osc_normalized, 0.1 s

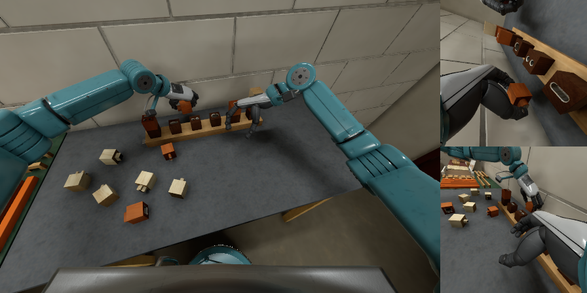R 507 -62 102, -44 30 -85, 56 83 1, 59, tips 15 10 125, 22 83 125, 4 84 126. L 665 144 84, 47 16 -87, -32 95 0, 49, tips 15 -12 125, 21 -75 125, 4 -77 125. Base. Camera 166 0 458, 61 0 -79, 0 -100 0

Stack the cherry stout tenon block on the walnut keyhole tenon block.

[0.000, 0.000, 0.000, 0.000, 0.000, 0.000, -0.22, 0.000, 0.000, 0.000, 0.000, 0.000, 0.000, 0.000, 0.000, 0.000, -0.099, -0.044, 0.084, -0.017, 0.047, 0.121, 0.28, 0.000, 0.000, 0.000, 0.000, 0.000, 0.000, 0.000, 0.000, 0.000, 0.000, 0.000, 0.000]
